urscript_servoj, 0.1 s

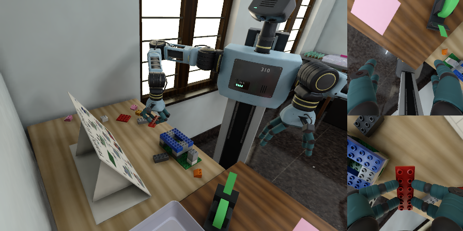R joints 91 97 -102 130 -98 81 -65, 334 -370 85, 1 0 -100, 16 -99 1, 20, tips 19 -18 108, 19 18 108, -19 18 109, -19 -18 108. L joints 100 44 -82 108 -78 102 -14, 431 150 252, -1 0 -100, 19 -98 0, 112, tips 19 66 131, 19 -66 131, -19 -66 131, -19 66 131. Torso joints 614. Base. Camera 1022 13 624, -78 -33 -53, -43 90 8
servoj([1.5836, 1.6880, -1.7839, 2.2689, -1.7122, 1.4129, -1.1357]) # right
rq_move(210) # right
set_thumb([0.019, -0.018, 0.108]) # right
set_index([0.019, 0.018, 0.108]) # right
set_middle([-0.019, 0.018, 0.109]) # right
set_ring([-0.019, -0.018, 0.108]) # right
servoj([1.7496, 0.7755, -1.4326, 1.8843, -1.3609, 1.7816, -0.2391]) # left
rq_move(0) # left
set_thumb([0.019, 0.066, 0.131]) # left
set_index([0.019, -0.066, 0.131]) # left
set_middle([-0.019, -0.066, 0.131]) # left
set_ring([-0.019, 0.066, 0.131]) # left
set_torso([0.614])
set_base([0.000, 0.000, 0.0000])

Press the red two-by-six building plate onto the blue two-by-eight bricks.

servoj([1.6071, 1.6067, -1.7691, 2.3219, -1.6871, 1.4590, -0.6746]) # right
rq_move(243) # right
set_thumb([0.019, -0.010, 0.103]) # right
set_index([0.019, 0.006, 0.100]) # right
set_middle([-0.019, 0.006, 0.101]) # right
set_ring([-0.019, -0.007, 0.101]) # right
servoj([1.7487, 0.7756, -1.4333, 1.8833, -1.3619, 1.7808, -0.2403]) # left
